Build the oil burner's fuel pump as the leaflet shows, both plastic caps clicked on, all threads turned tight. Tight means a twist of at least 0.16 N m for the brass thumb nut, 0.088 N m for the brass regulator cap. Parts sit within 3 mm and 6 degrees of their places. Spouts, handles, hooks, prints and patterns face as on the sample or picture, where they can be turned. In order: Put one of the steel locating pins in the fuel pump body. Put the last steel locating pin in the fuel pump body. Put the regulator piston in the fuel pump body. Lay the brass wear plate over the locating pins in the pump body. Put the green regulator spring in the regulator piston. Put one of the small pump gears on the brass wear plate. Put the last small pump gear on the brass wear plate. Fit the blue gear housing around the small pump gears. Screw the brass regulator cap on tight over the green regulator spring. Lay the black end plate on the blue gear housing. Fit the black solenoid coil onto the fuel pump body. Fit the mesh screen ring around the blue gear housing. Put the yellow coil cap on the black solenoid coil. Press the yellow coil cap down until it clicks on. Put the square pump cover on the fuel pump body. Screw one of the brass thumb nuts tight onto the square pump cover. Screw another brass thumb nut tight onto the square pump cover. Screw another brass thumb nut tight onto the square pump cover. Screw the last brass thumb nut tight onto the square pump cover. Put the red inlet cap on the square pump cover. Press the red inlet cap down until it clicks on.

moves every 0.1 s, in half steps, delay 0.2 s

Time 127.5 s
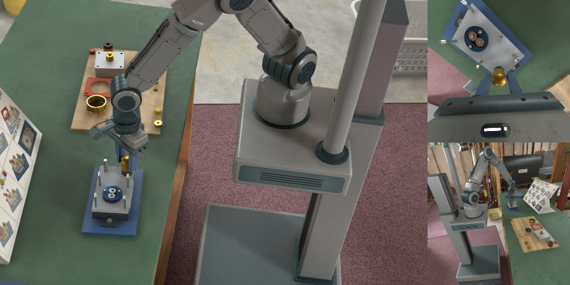C543 R464804545500600500421500562036e520679558

R500500500500384500500e488494532
R500502500500384500500
R500502500500386500500
R499502503498386501500
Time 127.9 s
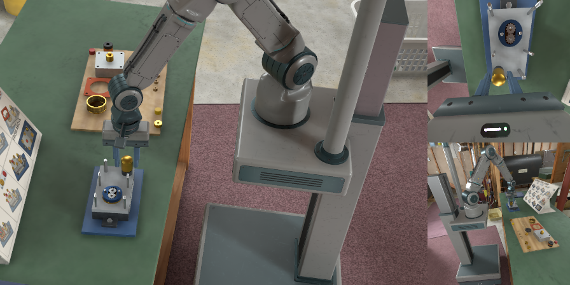C543 R464804545500600500401500485036e516678565

R501502502498384501500
R501502502500384500500e488498532
R500502500500386500500
R500502500500398500500
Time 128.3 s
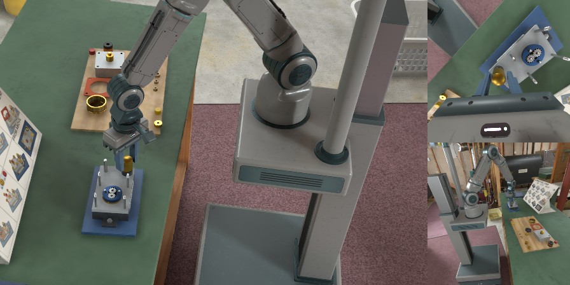C543 R464804545500600500443500418036e512677573

R500502500498414501500
R500502500498438501500
R500502500500458500500
R500502500500478500500
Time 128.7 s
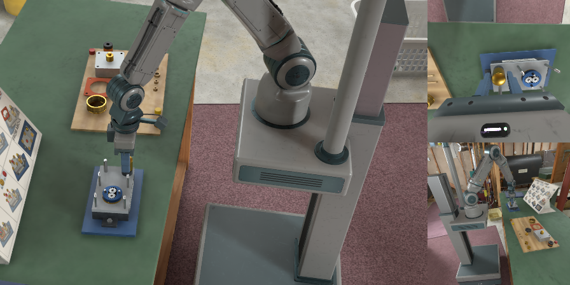C543 R464804545500600500508500400036e509678579

hold
hold
R501502502500500500480
hold
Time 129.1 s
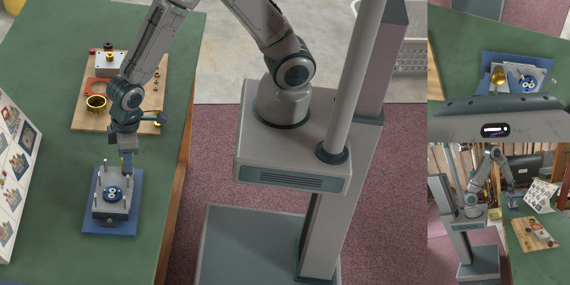C543 R464804545500600500522500402036e508678581

hold
hold
R500502500500508500500
R500502500500546500500
R500502500500588500500e521492469
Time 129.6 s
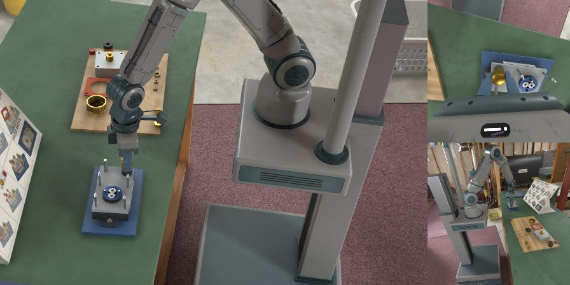C543 R464804545500600500522500402028e508678581

R500502500500612500500
R500502500500616500500
R502502499500618500500
R502502499500618500500
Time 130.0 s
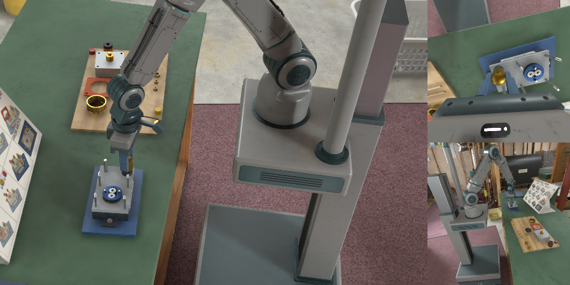C543 R464804545500600500472500404028e511677576

R500502500499616498500
R500502500499616498500e521500463
R500502500499618498500
R499502498499618498500
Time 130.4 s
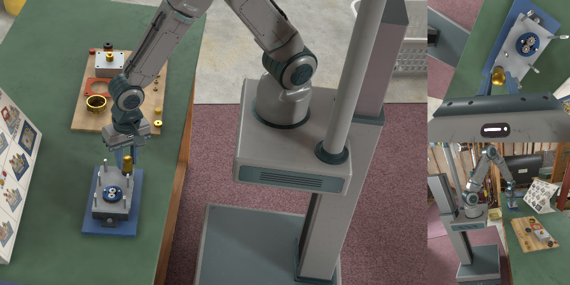C543 R464804546499600500410499456028e514677569

R499502498499616498500
R499502498499616498500
R499502498499616498500
R499502498499616498500e522508462
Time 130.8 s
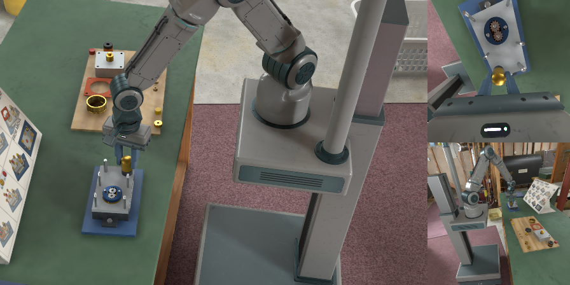C543 R464804546499600500407499536028e518678562

R499502498499618498500
R499502498499618498500
R497502499497616499500
R497502499497616499500e521514463
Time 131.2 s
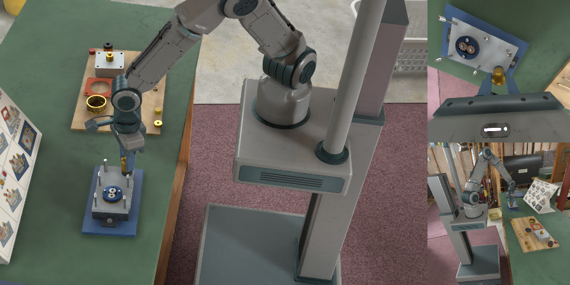C543 R464804546499600501463499593028e522680554

R498502501497618499500
R498502501497618499500
R498502501497616499500
R498502501500616500500
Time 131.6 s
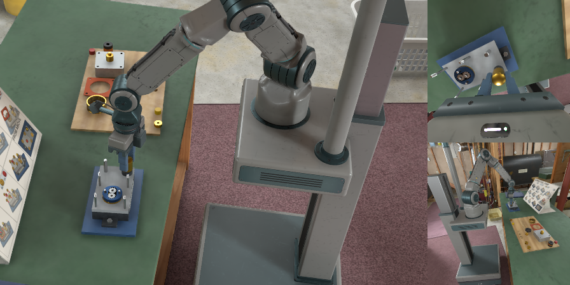C543 R464804545500600501543500590028e526683546

R498502501500618500500e521524458
R498502501500618500500
R498502501500616500500
R500502500500616500500e522530460
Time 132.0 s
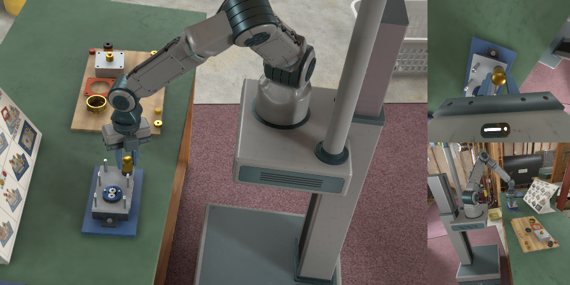C543 R464804545500600500592500540028e530687538

R501502502499616498500
R501502502499610498500
R501502502499572498500e511520477
hold
